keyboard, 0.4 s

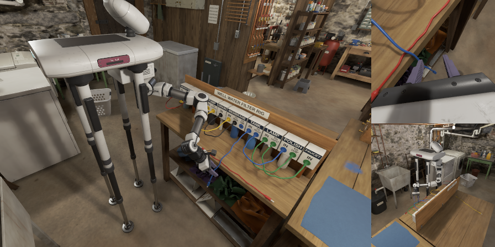R 189 756 610, 67 75 -2, -2 -1 -100, 48. Base. Camera 1625, 2 59 81, 100 -4 0

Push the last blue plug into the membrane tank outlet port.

> a32 f46 s23 i4 q26 l11
